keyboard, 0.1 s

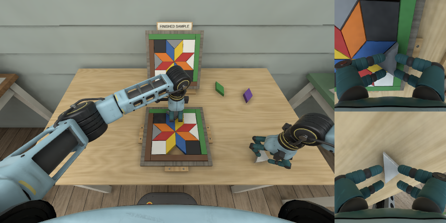R 374 544 170, 0 100 0, 82 0 -57, 26, tips 19 -21 109, 19 21 109, -19 21 109, -19 -21 109. L 34 536 359, 0 100 3, -2 -3 100, 16, tips 19 16 109, 19 -16 109, -19 -16 109, -19 15 109. Base. Head 0 55. Camera 567, 0 82 57, 100 0 0

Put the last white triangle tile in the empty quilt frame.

R> f2 x1 L> f2 x15
